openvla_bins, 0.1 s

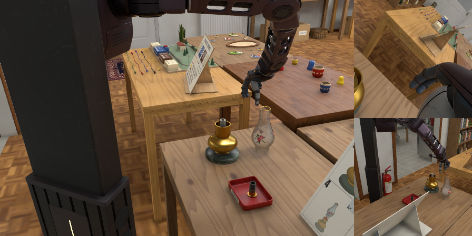R 269 -70 1149, 4 89 44, -33 -41 85, 64, tips 12 1 104, 20 78 105, 5 78 106, -9 34 56, -18 32 50. Base. Camera 684, -5 -90 -44

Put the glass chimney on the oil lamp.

140 128 129 128 126 127 203 128 128 128 128 128 128 128 128 128 128 128 128 128 128 128 128 128 128
